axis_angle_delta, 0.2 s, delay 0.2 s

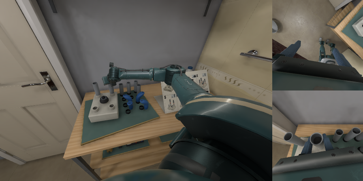R 665 -294 204, 76 -15 -63, -19 -98 0, 34. L 435 323 496, 0 0 -100, 0 -100 0, 110. Base. Head -41 36. Camera 95 -57 548, 61 -53 -58, -66 -75 0

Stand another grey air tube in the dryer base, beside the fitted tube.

right position: 0.1 0.0 -2.6; rotation: 0.29 0.85 -0.43 1.2; gripper: 2.8
left position: 0.1 0.0 0.0
base: 0.0 0.0 0.0
